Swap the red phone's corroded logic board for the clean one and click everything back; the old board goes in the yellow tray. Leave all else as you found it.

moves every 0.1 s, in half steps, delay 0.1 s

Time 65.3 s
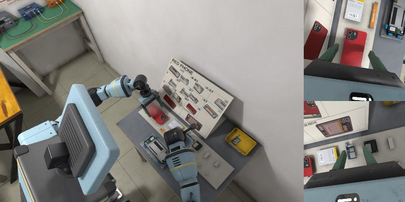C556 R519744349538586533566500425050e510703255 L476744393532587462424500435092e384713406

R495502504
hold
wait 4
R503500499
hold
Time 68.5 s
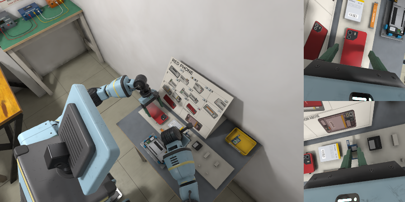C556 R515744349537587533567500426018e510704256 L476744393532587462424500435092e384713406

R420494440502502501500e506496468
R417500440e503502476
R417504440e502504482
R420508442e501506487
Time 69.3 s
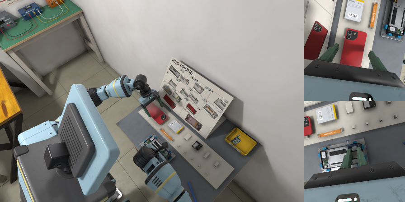C556 R484744325537587533566500425018e511704247 L476744393532587462424500435092e384713406

R493514493
R497506498
hold
hold
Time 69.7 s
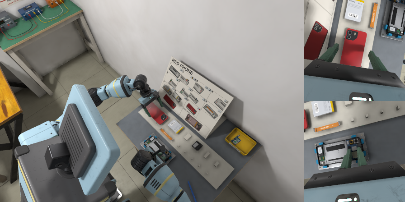C556 R482747324537587533566500425018e511706247 L476743393532587462424500435092e384714406

R499504502500502500500
R499508502501504498500
R499508502
R499506502
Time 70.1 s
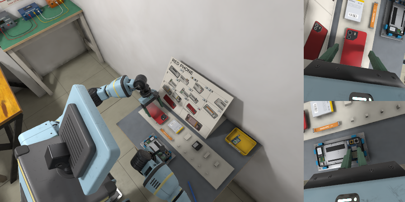C556 R482748324538587532565500424018e511706248 L476744393532587462424500435092e384714406

R500506500
R500506500
R500506500
hold
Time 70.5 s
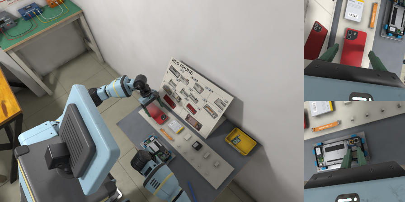C556 R482749324538586533565500424018e511707248 L476744393532587462424500435092e384714406

R500504500
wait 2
R500508500
R500510500
R500514500
R500518500
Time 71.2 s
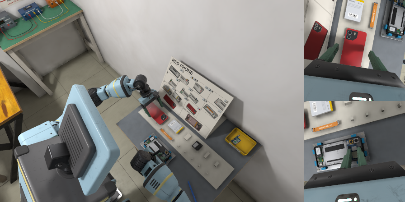C556 R482749324539586533565500424018e511707248 L476743393532587462424500435092e384714406

R500522500
R500524500
hold
hold
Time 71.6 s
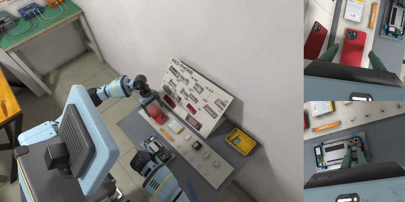C556 R482750324540585534565500424018e511708248 L476743393532587462424500435092e384714406

R500514500
R500504500495498504510
R500502500496498502507
hold
hold
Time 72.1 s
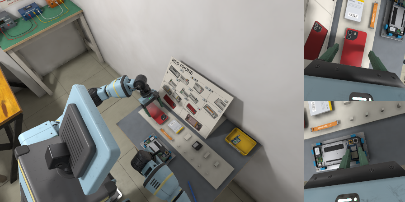C556 R482750324538586532565499424023e511708248 L477744393532587462424500435092e384714406

R498498503
R498484503502494501500
R499468509502484501513
R506466516500468500500
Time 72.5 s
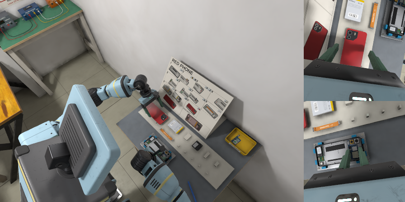C556 R482747324537586534568500426027e511707248 L476744393532587462424500435092e384714406

R512476522497454501500e506478461
R516486527499446502500
R517492530500444500500
R517498530500446500500
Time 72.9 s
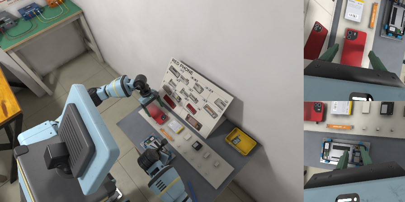C556 R485743329523587544589500454036e512703241 L476743393532587462424500435092e384713406

R516498531500446500500
R516498531499446502500
R517500530499444502500
R515500528500444500500
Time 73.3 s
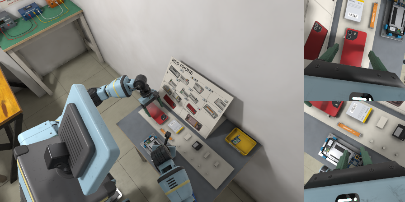C556 R488742336503587549600500493036e512703238 L476744393532587462424500435092e384713406

R515502528500444500500e500498514
R513502527500444500500
R516502527498444499500
R514506526498446499500
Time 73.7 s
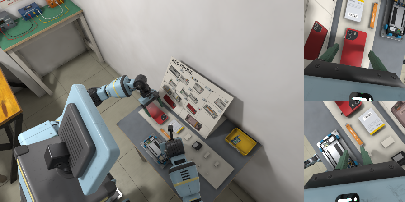C556 R491742342483587547594500534036e512704241 L476744393532587462424500435092e384713406

R514508526500448500500
R514514526500458500500
R514518523500472500500
R509514513500486500500
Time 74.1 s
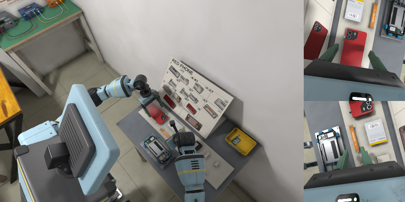C556 R495744348468587538577501564036e510706250 L476744393532587462424500435092e384713406

hold
hold
R500500500
R500502500501502498486
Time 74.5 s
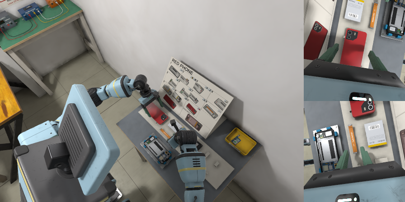C556 R495746349466587537575500566036e510707253 L476744393532587462424500435092e384713406

R500512500
R500522500
R500522500
R500516500
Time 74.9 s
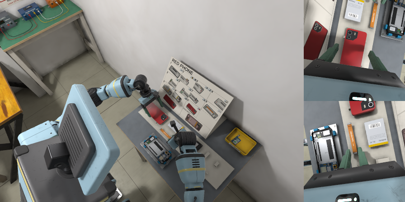C556 R495749349467587538575500566022e510708252 L476744393532587462424500435092e384713406

R500508500
hold
hold
R500500500500500500478
hold
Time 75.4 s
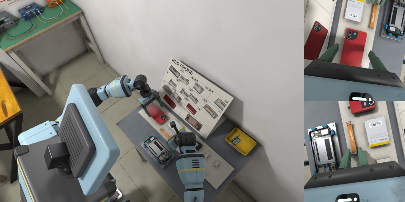C556 R495750349467587538575500566022e510709252 L476744393532587462424500435092e384713406

hold
hold
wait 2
R500488500
R498476499
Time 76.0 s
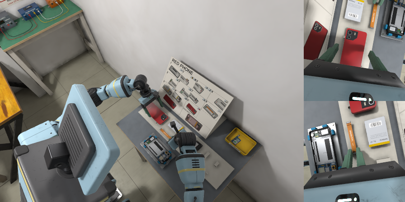C556 R495750349467587538575500566013e510709252 L476744393532587462424500435092e384713406

R493464493
R485460483
R468470461
R450484440500502500500
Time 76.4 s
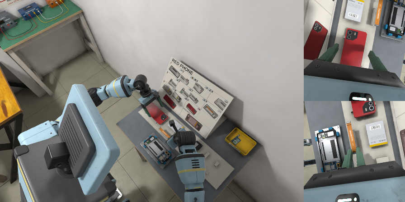C556 R494743347468587538575499566013e510706251 L476744393532587462424500435092e384713406

R444496431e506494435
R446506432e502496440
R454516445e500504451
R466522460
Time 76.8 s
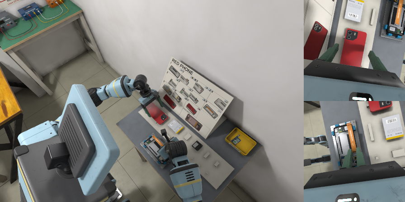C556 R483742334469587538576499565013e512705238 L476743393532587462424500435092e384713406

R482526477
R490524489
R495516497
hold
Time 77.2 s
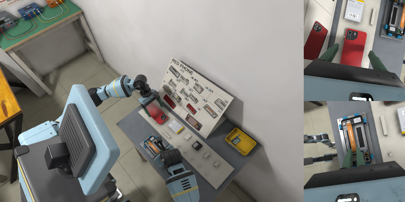C556 R477747328468587538576499565013e511707232 L476744393532587462424500435092e384713406

hold
hold
R501502498
R503504499500502500500
R501506498
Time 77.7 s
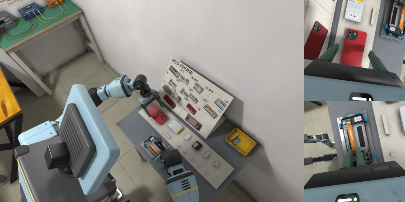C556 R478748327468587538576500565013e511708232 L476744393532587462424500435092e384713406

R500506500
R500506500
hold
R500502500
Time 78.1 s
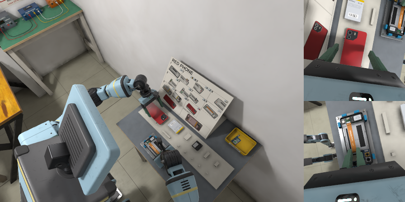C556 R478749327468587538576500564013e511708232 L476744393532587462424500435092e384713406

R500500500500500500510
R500500500500500500506
hold
hold
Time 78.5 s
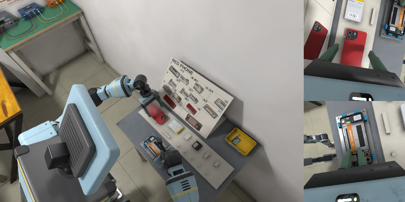C556 R478749327468587538576500564019e511708232 L476744393532587462424500435092e384714406

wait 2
R498492503
R496484507
R488484516
R480488525500500500481
R474494531
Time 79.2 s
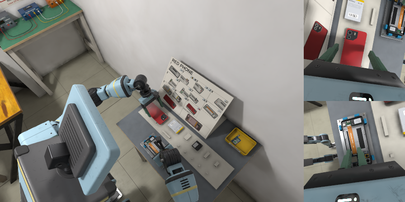C556 R476746329468587538576500564019e511707234 L476744393532587462424500435092e384713406

R472500532
R477506528
R483510520
R489512510
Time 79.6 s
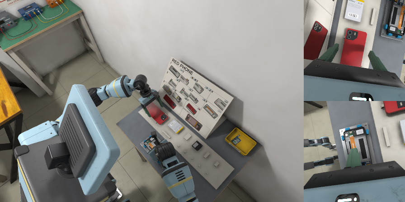C556 R471746336468587538576500565000e511708242 L476744393532587462424500435092e384713406

R497512505
R499512502
R499512502e500498500
R500512500
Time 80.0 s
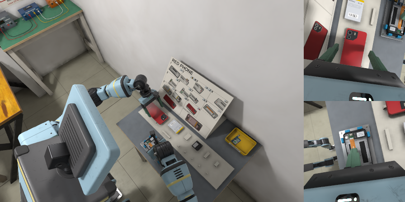C556 R469749337468587538576500564000e511709244 L476744393532587462424500435092e384713406

R501514498
R501520498
R501522498
hold
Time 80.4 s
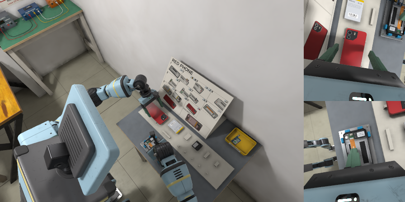C556 R469749337468586539576499564000e511709243 L476743393532587462424500435092e384713406

hold
R500510500497500501510
R501502498497500501509
R500498500
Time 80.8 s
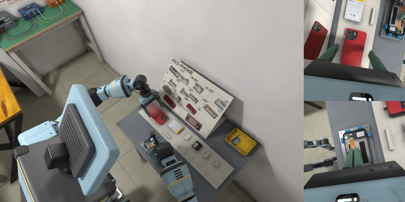C556 R470749337468586539577499564009e511709243 L476744393532587462424500435092e384713406

R498492499
R502476504498502499500
R508462510500508500500
R521466523500528500500
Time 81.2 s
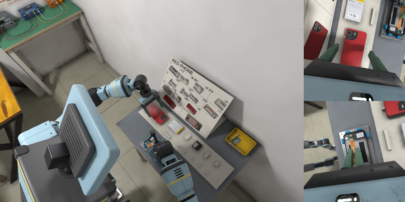C556 R470746338468587538577500563008e511708244 L476744393532587462424500435092e384713406

R532480532500546500540
R536490537501554498540
R536492537503556499540
R537496535503556499540e498486522
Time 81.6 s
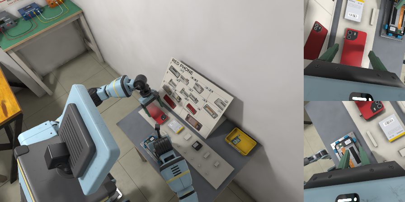C556 R477742345483587547594500534037e511704247 L476744393532587462424500435092e384713406

R539498536501556498540
R538496538501556498540
R537498535500556500500
R538500534502556501500
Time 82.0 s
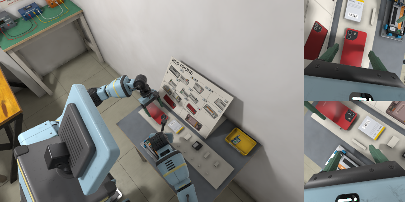C556 R485741353504587550600500493094e510702253 L476744393532587462424500435092e384713406

R537500535503556499500
R537502535501556498500
R535502534501556498500e483488553
R536504532501556498500
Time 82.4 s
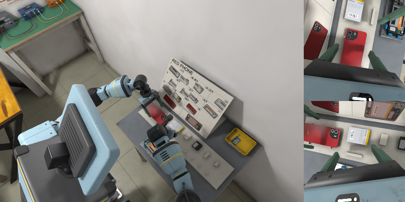C556 R493742360524587544588500452098e508702264 L476744393532587462424500435092e384713406

R535506531501552498500
R531516529500538500500
R526522523500522500500
R516516512
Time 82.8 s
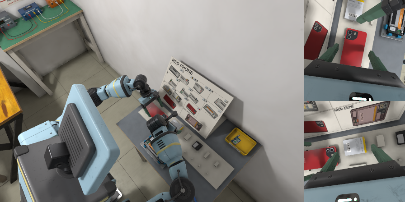C556 R500744367537587533567500426098e503701275 L476744393532587462424500435092e384713406

hold
hold
hold
R499512502500500500490
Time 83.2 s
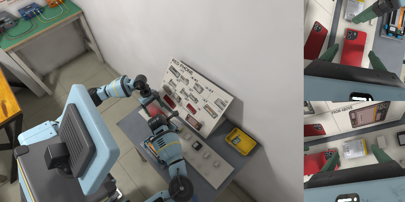C556 R501746368538587533566500425098e502702277 L476744393532587462424500435092e384713406

R497522501
R497522501
R500514500
R500508500
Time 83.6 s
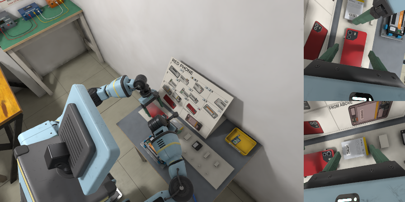C556 R501749368538587533566500425088e502704277 L476744393532587462424500435092e384713406

R500504500
hold
hold
R500500500500500500460
R500500500500500500460
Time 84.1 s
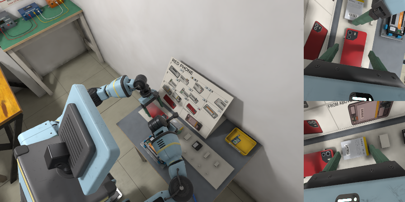C556 R501750368538587533566500425088e502704277 L476744393532587462424500435092e384713406

R500500500500500500460
R500500500500500500490
R500500500500500500490
R500500500500500500490
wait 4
R500488500
R497474498
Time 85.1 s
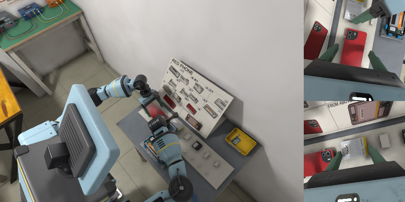C556 R501750368538587533566500425078e502704277 L476744393532587462424500435092e384713406

R489464488
R477464473
R458474454
R441486439500502500500
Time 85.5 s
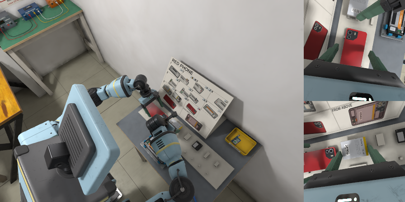C556 R498744365538587533566500425078e503701275 L476744393532587462424500435092e384713406

R433494429e514494471
R430500427e513496473
R432504428e508502479
R435508431499502502500e504506486
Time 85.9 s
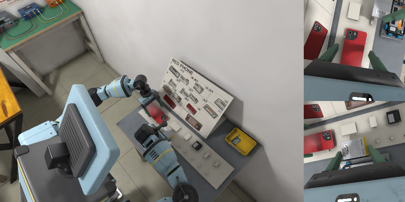C556 R485742351538586533566500425078e506700269 L476744393532587462424500435092e384714406

R446514442
R458520457
R474524474500500500500
R485522486
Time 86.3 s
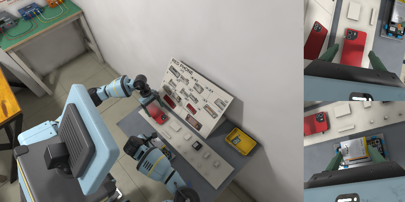C556 R473744338538587533565500424078e506702267 L476744393532587462424500435092e384713406

R494514494
R498504499
hold
hold
R501502498
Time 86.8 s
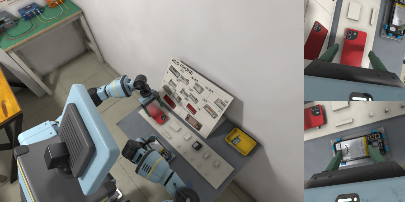C556 R471747336538586533565500424078e506704266 L476744393532587462424500435092e384713406

R503504495498498499500
R500506496
R501506498
R500506500
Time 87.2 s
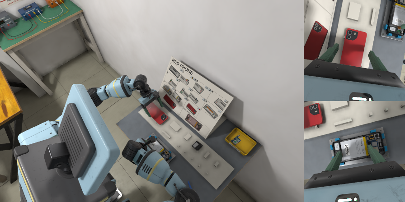C556 R471748336538587533566499425078e507705266 L476744393532587462424500435092e384713406

R500506500
R500506500
R500506500
hold
